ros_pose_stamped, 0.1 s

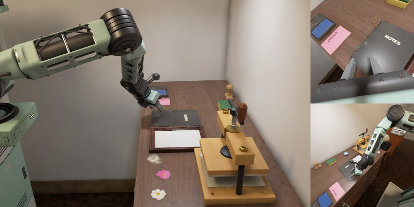R 669 346 50, 40 47 -79, 76 -65 0, 40. Camera 680 -853 625, -1 91 -42, 100 0 -3
pose: {position: {x: 0.6686, y: 0.3462, z: 0.0498}, orientation: {x: -0.857, y: -0.398, z: -0.298, w: 0.136}}
gripper: {position: 0.0400}

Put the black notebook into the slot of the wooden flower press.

pose: {position: {x: 0.6688, y: 0.3458, z: 0.0504}, orientation: {x: -0.857, y: -0.398, z: -0.298, w: 0.135}}
